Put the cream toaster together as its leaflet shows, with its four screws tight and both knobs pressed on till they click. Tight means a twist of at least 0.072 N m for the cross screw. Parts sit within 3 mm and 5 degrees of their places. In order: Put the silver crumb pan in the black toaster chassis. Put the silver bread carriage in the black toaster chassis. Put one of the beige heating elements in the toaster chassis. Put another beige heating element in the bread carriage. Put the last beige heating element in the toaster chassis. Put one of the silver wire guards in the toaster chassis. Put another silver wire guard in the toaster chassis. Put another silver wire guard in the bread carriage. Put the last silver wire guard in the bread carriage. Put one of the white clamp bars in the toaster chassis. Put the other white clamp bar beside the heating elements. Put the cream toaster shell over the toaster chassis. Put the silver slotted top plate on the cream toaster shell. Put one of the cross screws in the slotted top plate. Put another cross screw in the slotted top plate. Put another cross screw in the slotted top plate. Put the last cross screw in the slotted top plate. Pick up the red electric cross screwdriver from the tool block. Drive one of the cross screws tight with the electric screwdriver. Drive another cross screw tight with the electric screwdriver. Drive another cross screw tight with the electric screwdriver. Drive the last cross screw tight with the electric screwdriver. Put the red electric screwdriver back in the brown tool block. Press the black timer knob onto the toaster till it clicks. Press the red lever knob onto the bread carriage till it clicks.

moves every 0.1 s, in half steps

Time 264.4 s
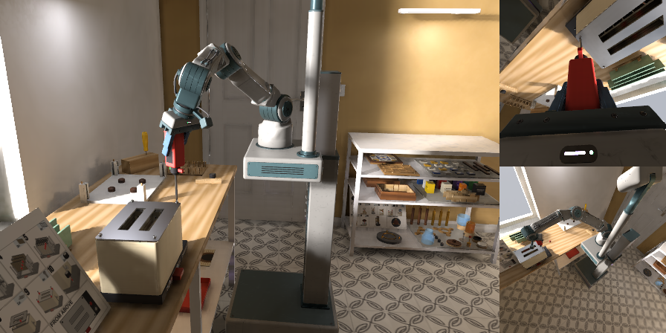C517 R447574520467591525441500419042e479511592

hold
hold
hold
hold
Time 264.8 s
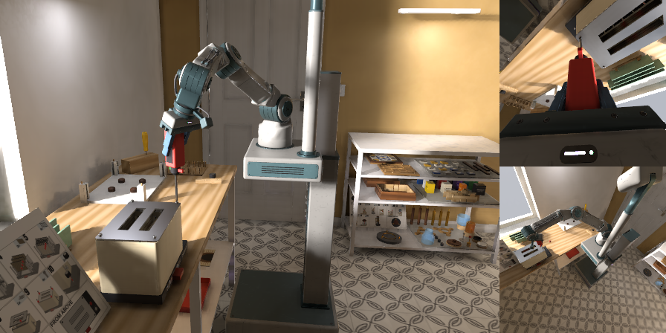C517 R447574520466591524441500419042e479511592

hold
hold
R497510501
hold
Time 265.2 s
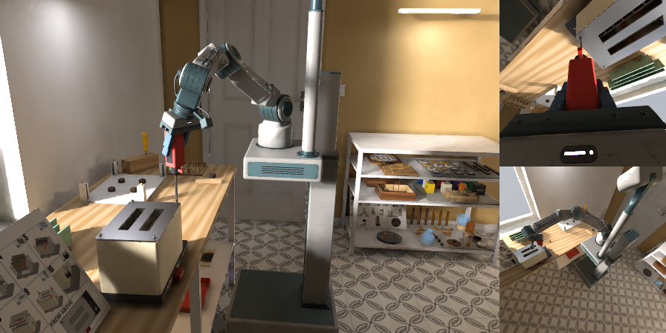C517 R447574520466591524441500419042e478511592

hold
hold
hold
R497510501
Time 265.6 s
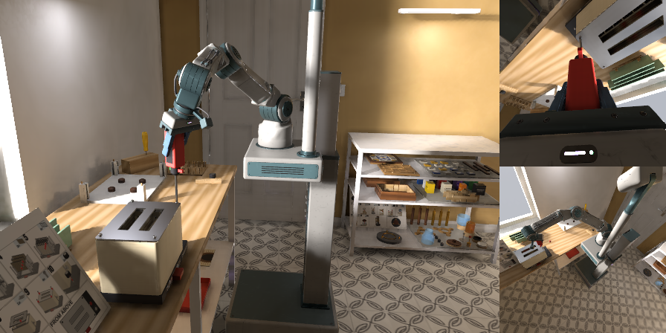C517 R447574520467591524441500419042e478511592

hold
hold
R498512499
hold
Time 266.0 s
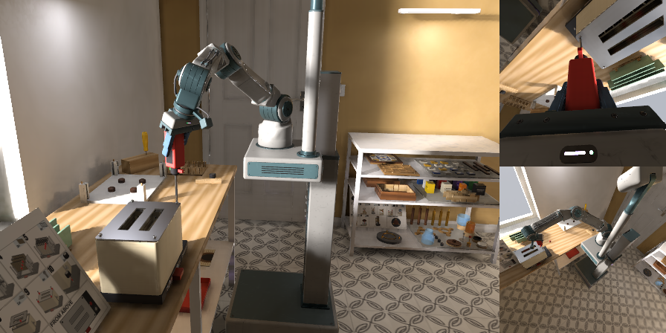C517 R447574520467591524441500419042e478511592

hold
hold
hold
R499512502
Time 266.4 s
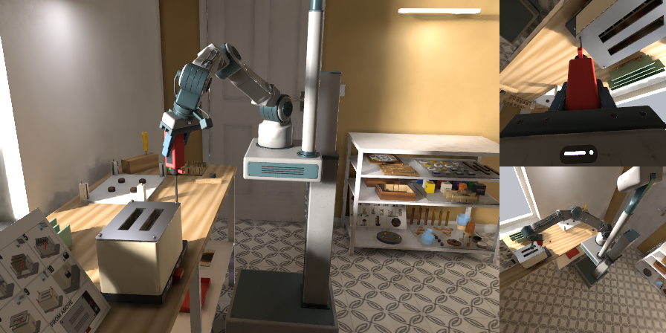C517 R447574520467591525441500419042e478511592

hold
hold
hold
hold
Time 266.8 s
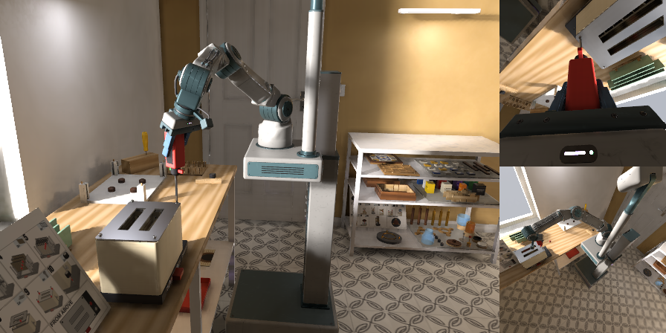C517 R447574520466591524441500419042e478511592

R497510501
hold
hold
hold
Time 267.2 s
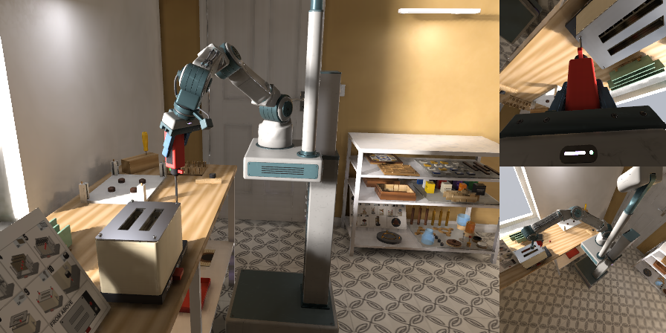C517 R447575520467591524441500419042e478511592

hold
hold
hold
hold
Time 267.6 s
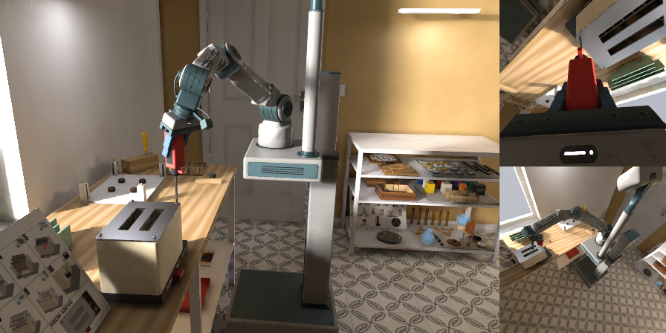C517 R447575520467591524441500419042e478511592

hold
hold
hold
hold
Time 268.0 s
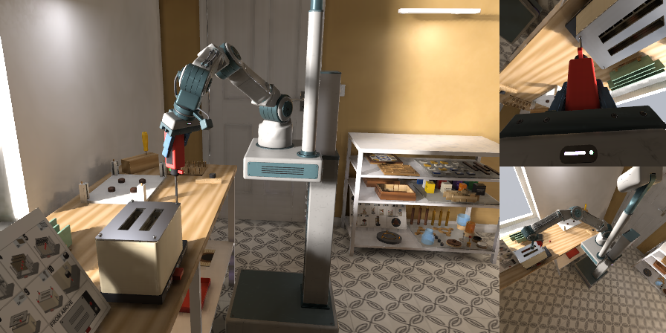C517 R447575520467591524441500419042e478511592

hold
hold
hold
hold
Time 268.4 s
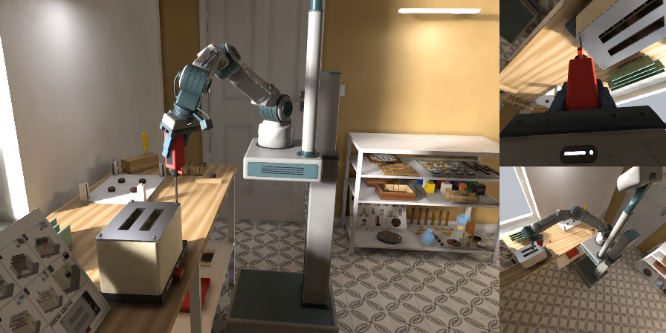C517 R447575520467591524442500419042e478511592

hold
hold
hold
hold
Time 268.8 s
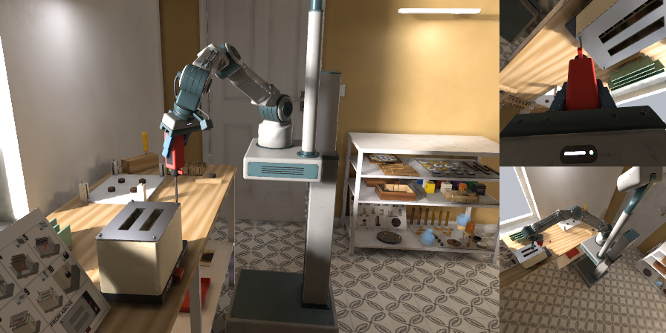C517 R447575520466591524442500419042e478511592

hold
hold
hold
hold
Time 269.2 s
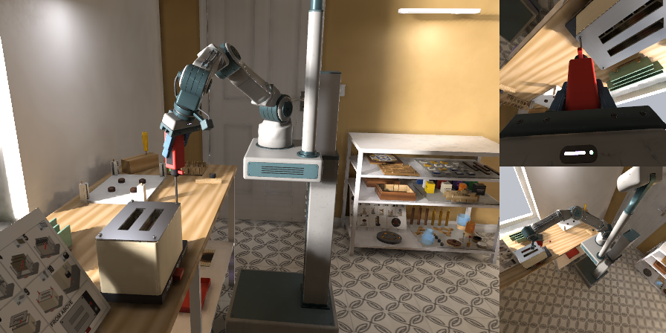C517 R446575520466591524443500418042e478511592

hold
hold
R499502502
R499498502500504500500
R499490502
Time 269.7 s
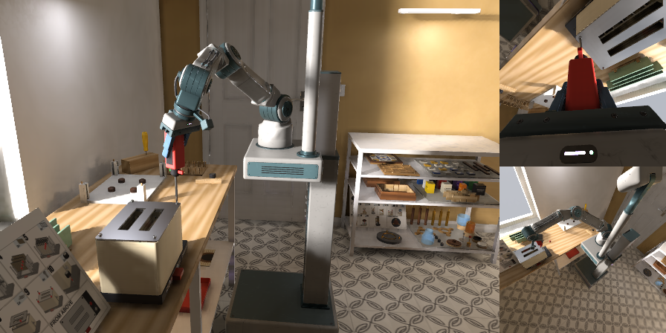C517 R446575520466591524443501418042e478511592

R499478502500502500500e496500502
R499450502
R499422509499504502500
R504434538495506497500
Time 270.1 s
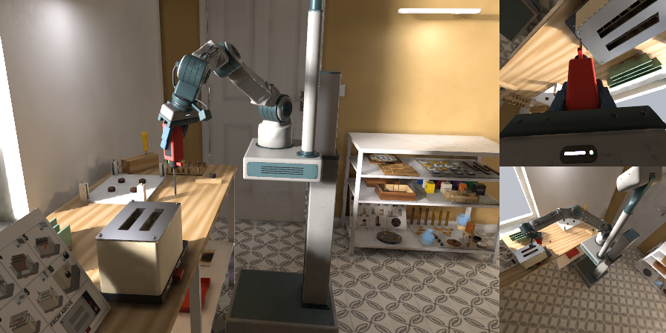C517 R446567520466591524442500419042e479509593

R500464574492512495500
R494496606491516492500
R499520620489520491500e470430614
R501536621490520489500
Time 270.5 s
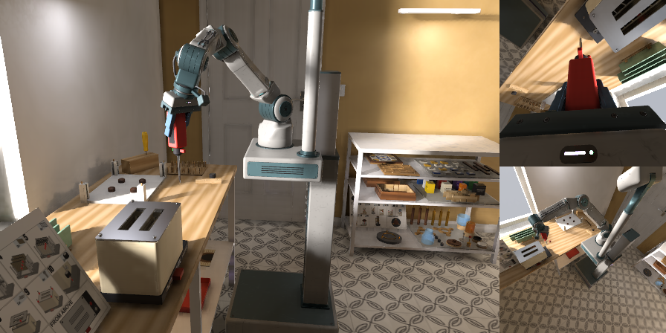C517 R446564538473594521434498425042e474495612

R500540623489522488500
R499540625488522490500
R502538624488520490500e511452602
R500538623489520491500e514458597
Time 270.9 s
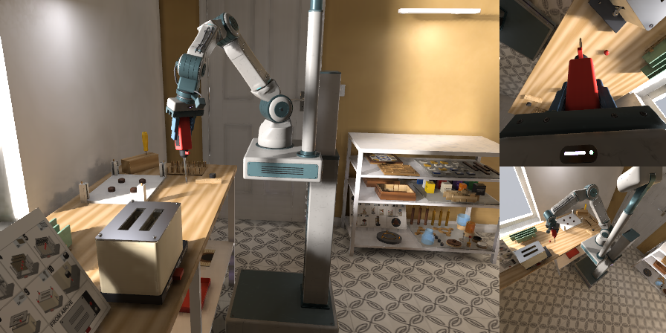C517 R446573563482597516423496436042e475483634

R498538622489520491500
R498538622488522490500
R499536620488520490500
R496536621489520488500e531478574
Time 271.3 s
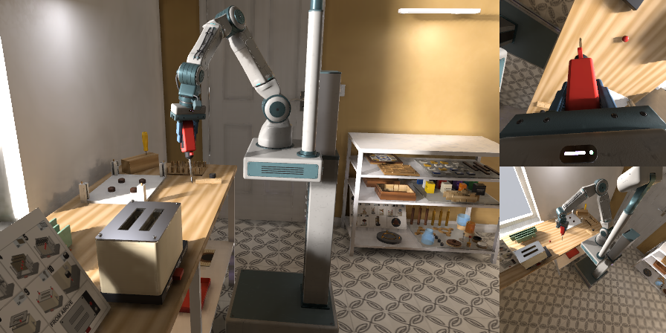C517 R446580585490599510415497447042e481476651

R496536621490520489500e527484569
R498538619489520491500e526488564
R499534613489520491500e525490558
R499528594491516492500
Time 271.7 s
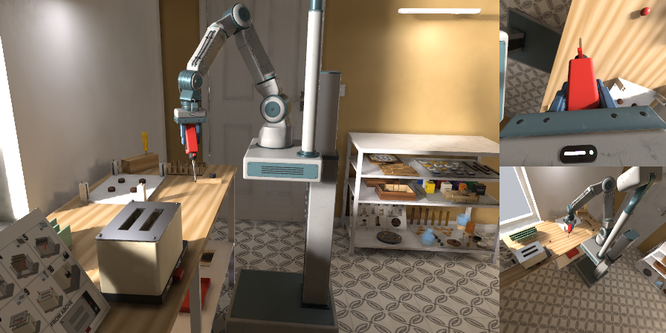C517 R445589612498600502408499461042e486473664

R498520567493512496500
R499510535
hold
R502498501501500498500
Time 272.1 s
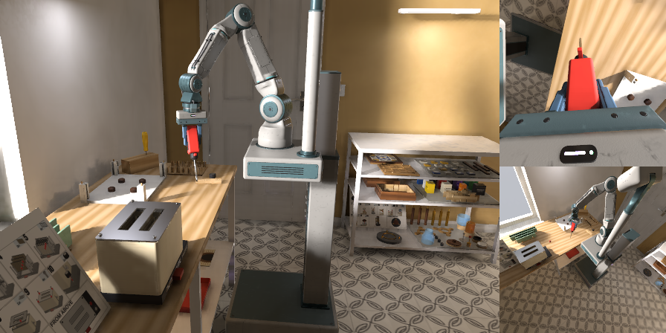C517 R445592621500600499406500466042e488472669

R500498500
hold
hold
B497500506
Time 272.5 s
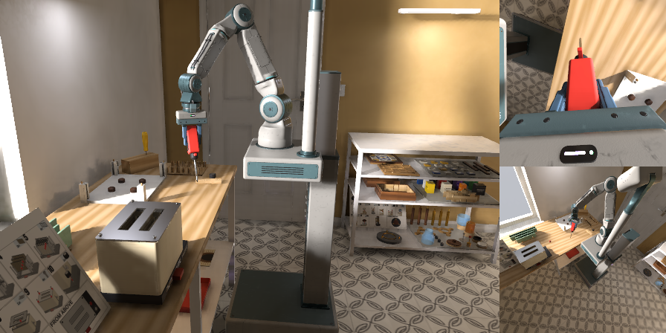C517 R445592621501600499406500466042e488472669

B491500516
B483500529
R504496498 B476499541
B470499552
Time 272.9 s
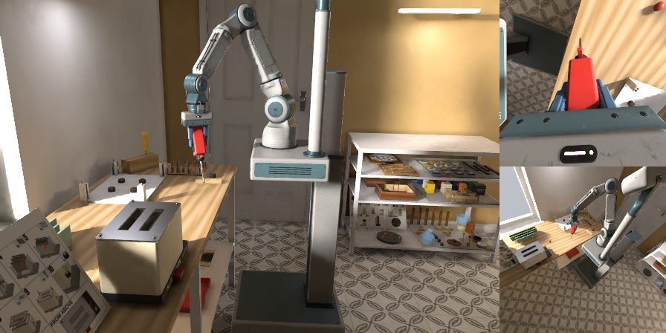C517 R453592614501600499408501460042e493472665

B465498561
R503498499 B460498568
B456497575
R503498499 B454497580
